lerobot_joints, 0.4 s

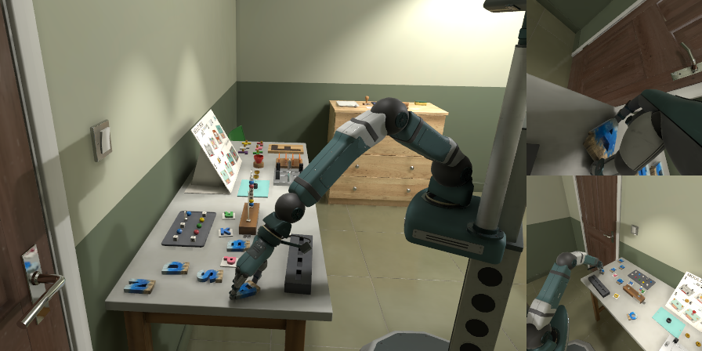R joints -57 50 81 7 -28, 442 586 14, 30 -5 -95, 19 98 1, 45, tips 13 6 124, 15 87 125, 6 45 63. Torso joints 574. Base. Camera -22 1292 635, 47 -81 -35, -86 -51 2
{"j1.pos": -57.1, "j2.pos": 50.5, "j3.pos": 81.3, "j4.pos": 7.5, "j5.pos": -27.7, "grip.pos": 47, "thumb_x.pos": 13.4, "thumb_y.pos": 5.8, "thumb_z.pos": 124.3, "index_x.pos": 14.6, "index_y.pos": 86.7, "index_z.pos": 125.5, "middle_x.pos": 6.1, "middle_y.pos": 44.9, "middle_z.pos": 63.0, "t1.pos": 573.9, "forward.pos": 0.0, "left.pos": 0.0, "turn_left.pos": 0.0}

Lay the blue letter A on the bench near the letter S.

{"j1.pos": -57.1, "j2.pos": 50.6, "j3.pos": 81.1, "j4.pos": 7.6, "j5.pos": -27.8, "grip.pos": 58, "thumb_x.pos": 13.5, "thumb_y.pos": -0.9, "thumb_z.pos": 124.2, "index_x.pos": 14.6, "index_y.pos": 95.7, "index_z.pos": 125.5, "middle_x.pos": 6.1, "middle_y.pos": 43.9, "middle_z.pos": 69.0, "t1.pos": 573.8, "forward.pos": 0.1, "left.pos": 0.0, "turn_left.pos": 0.0}
